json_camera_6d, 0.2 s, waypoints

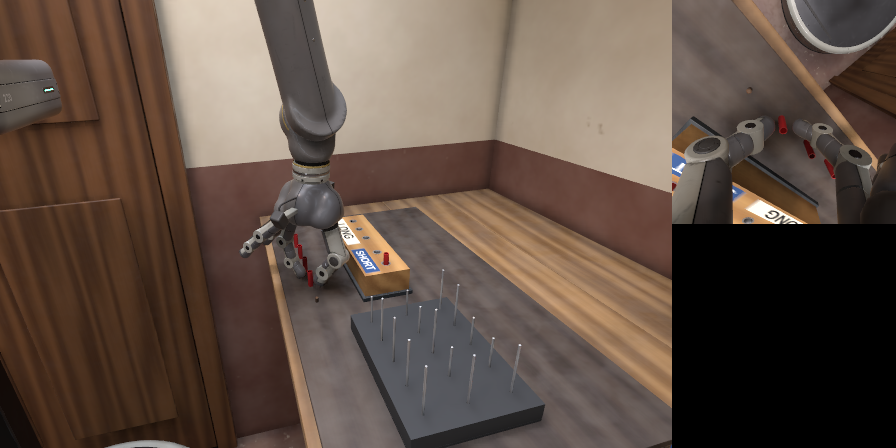R -47 84 710, -4 90 44, -86 -26 44, 20, tips 0 -23 176, 30 124 157, 0 20 178, -30 124 157. Camera 397, -3 -92 -40
{"arm": {"position": [-0.047, 0.084, 0.710], "rotation": [-0.509, 0.356, -0.783, -0.859, -0.256, 0.442], "gripper": 0.020, "thumb": [0.000, -0.023, 0.176], "index": [0.030, 0.124, 0.157], "middle": [0.000, 0.020, 0.178], "ring": [-0.030, 0.124, 0.157]}}

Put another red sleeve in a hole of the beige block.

{"arm": {"position": [-0.047, 0.084, 0.710], "rotation": [-0.509, 0.357, -0.783, -0.859, -0.255, 0.443], "gripper": 0.018, "thumb": [0.000, -0.021, 0.176], "index": [0.030, 0.125, 0.158], "middle": [0.000, 0.018, 0.178], "ring": [-0.030, 0.125, 0.158]}}
